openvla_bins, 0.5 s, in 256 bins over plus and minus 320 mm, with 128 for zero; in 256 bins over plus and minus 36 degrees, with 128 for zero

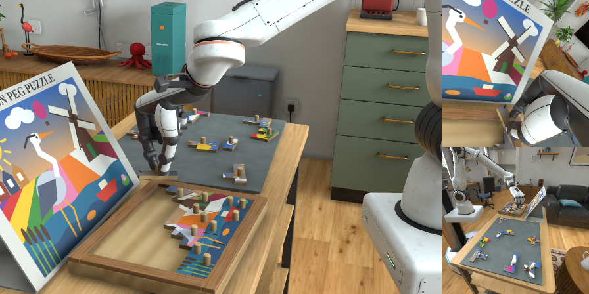R -124 31 1118, -5 93 37, -70 -30 65, 0, tips 22 52 177, 23 81 179, 9 63 96, -14 59 85, -31 57 77. Base. Camera 1301, 3 -93 -37

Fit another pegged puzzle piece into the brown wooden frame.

133 147 81 126 196 154 0 128 128 128 128 128 128 128 128 128 128 128 128 128 128 128 128 128 128
